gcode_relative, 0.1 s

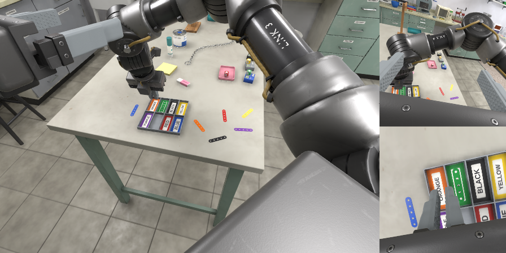R 639 -268 61, 24 -25 -94, -72 -69 0, 9. L 409 -86 415, 40 -91 -11, -91 -41 7, 110. Camera 114 -47 514, 54 -39 -74, -59 -81 0

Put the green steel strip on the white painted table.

T1 G91 G1 X-2.9 Y-5.2 Z-3.7 A2.6 B2.6 C0.1 S9.7
